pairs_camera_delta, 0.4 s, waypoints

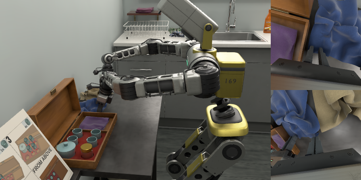R -162 31 1562, -2 100 5, 31 -4 95, 2. L -194 118 1447, -31 86 41, 13 -38 91, 18. Base. Camera 1452, -3 -92 -38

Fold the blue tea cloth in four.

R: position x=-1 y=+0 z=+0 grip=-2 | L: position x=+0 y=+2 z=+1 grip=-4 | base forward=+0 left=+0 turn_left=+0.0
